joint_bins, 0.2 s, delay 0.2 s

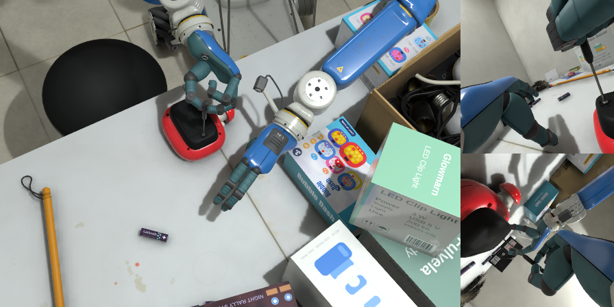R joints -11 54 -15 136 -22 -39 -21, 518 -302 138, 84 -53 -10, 53 85 -5, 0, tips 16 35 107, 19 52 108, 7 44 67. L joints 66 5 -76 57 -11 -11 99, 626 -288 51, 20 -62 -76, -66 49 -57, 85, tips 15 3 124, 21 -97 125, 4 -97 125. Torso joints 506. Base. Camera 1125 -509 1289, -41 17 -90, 29 96 6

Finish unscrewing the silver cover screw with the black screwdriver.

117 145 140 121 136 169 136 0 128 128 128 128 127 128 128 128 127 128 128 128 128 128 128 128 227 128 128 128 128 128 128 128 128 128 128 128 128 128
